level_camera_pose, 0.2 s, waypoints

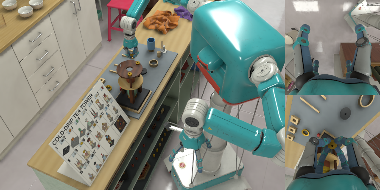R -115 1106 1347, 1 100 0, 83 -1 -56, 16, tips 0 -15 122, 15 0 121, 0 15 122, -15 0 122. L 124 905 561, 0 100 0, -34 0 94, 126, tips 0 73 123, 73 0 123, 0 -73 123, -73 0 123. Base. Camera 2118, -4 73 68, 100 5 0
R471776587501600500583499444016t500500500i500500500m500500500r500500500 L531726390500600500466500594126t500500500i500500500m500500500r500500500 B500500500

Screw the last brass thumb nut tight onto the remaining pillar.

R464770581501600500599499484002t500522486i470500478m500468476r530500478
